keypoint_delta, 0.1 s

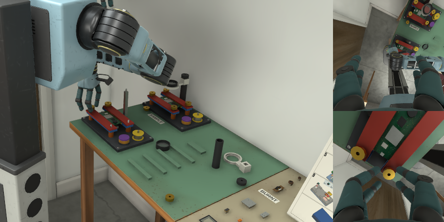R -232 691 1377, 0 100 1, -26 1 -96, 32, tips 19 -25 131, 19 24 131, -19 24 131, -19 -24 131. L -232 321 1450, 0 100 0, 86 0 -50, 112, tips 19 66 131, 19 -66 131, -19 -66 131, -19 66 131. Base. Camera 759, 4 45 89, 100 -8 0

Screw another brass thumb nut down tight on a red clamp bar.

R500500494463500501537499498t500500500i500500500m500499500r500500500 L500500500 B500500500
